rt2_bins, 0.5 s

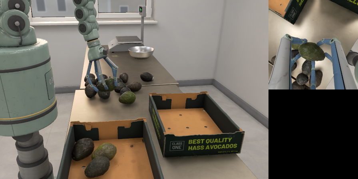R 382 62 115, 25 -21 -95, -85 41 -32, 78, tips 0 -45 191, 29 -10 191, 30 41 191, -23 32 191, -46 -15 192. Camera 349 -975 534, 14 91 -39, 99 -16 0

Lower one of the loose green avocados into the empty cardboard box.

0 131 125 131 128 128 128 166 128 128 128 128 128 128 128 128 128 128 128 128 128 128 128
